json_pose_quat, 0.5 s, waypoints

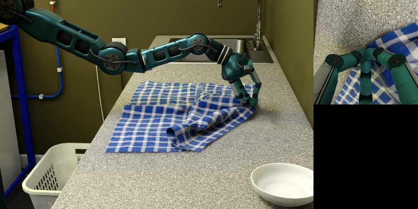R 606 -499 959, 31 -32 -90, -52 73 -44, 0, tips 0 -6 153, 6 3 153, -11 6 153. Camera -425 -1362 1432, 57 75 -34, 79 -62 -3
{"arm": {"position": [0.606, -0.499, 0.959], "rotation": [0.100, -0.305, 0.924, -0.205], "gripper": 0.000, "thumb": [0.000, -0.006, 0.153], "index": [0.006, 0.003, 0.153], "middle": [-0.011, 0.006, 0.153]}}

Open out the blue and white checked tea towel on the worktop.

{"arm": {"position": [0.616, -0.508, 0.935], "rotation": [0.113, -0.315, 0.913, -0.232], "thumb": [0.000, 0.007, 0.146], "index": [-0.009, -0.005, 0.143], "middle": [0.005, -0.003, 0.144]}}
